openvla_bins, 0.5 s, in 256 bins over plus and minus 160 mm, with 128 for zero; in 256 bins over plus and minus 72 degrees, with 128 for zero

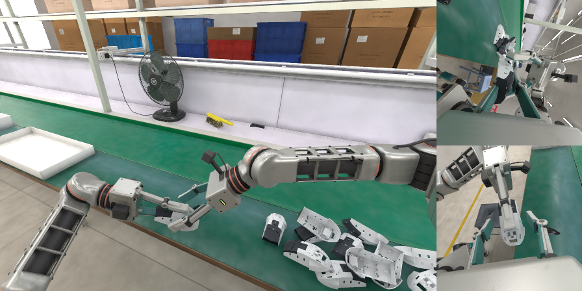R -103 177 542, -79 50 36, 8 -49 87, 86. L -101 179 543, 97 23 7, 23 -84 -48, 15. Camera 582, 0 -87 -49

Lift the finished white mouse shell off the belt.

152 112 117 128 128 128 153 128 128 128 128 128 128 0
